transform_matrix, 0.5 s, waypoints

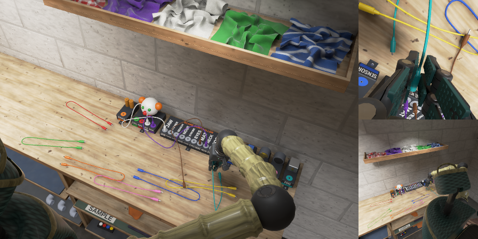R 741 -407 975, 9 20 -98, -28 94 17, 11. Camera -117 -545 2249, 63 22 -75, 33 -95 0
matrix: -0.956 -0.281 0.088 0.741 -0.260 0.945 0.200 -0.407 -0.139 0.169 -0.976 0.975; gripper: 0.011

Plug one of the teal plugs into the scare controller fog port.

matrix: -0.945 -0.157 0.286 0.716 0.071 0.756 0.650 -0.422 -0.318 0.635 -0.704 1.168; gripper: 0.000
